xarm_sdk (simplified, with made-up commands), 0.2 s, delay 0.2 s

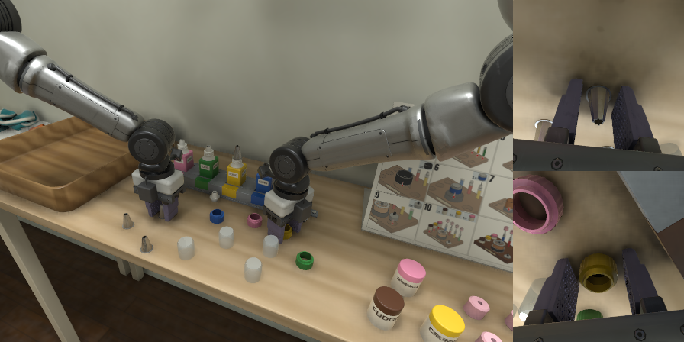R 100 -134 15, 0 0 -100, 87 -50 0, 46. L 49 141 17, 0 0 -100, 0 -100 0, 32. Base. Camera -349 -199 422, 82 25 -51, 33 -94 6
right.set_servo_cartesian([99.6, -134.3, 14.9, 180.0, 0.0, 59.9])
right.set_gripper_position(412)
left.set_servo_cartesian([48.9, 141.2, 16.7, -179.9, -0.1, 0.0])
left.set_gripper_position(291)
base.move(0.0, 0.0, 0.0)

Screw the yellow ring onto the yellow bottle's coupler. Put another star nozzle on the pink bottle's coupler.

right.set_servo_cartesian([99.3, -134.2, 14.7, 180.0, 0.0, 59.9])
right.set_gripper_position(258)
left.set_servo_cartesian([48.9, 141.0, 16.2, -179.9, -0.1, 0.0])
left.set_gripper_position(128)
base.move(0.0, -0.1, 0.0)
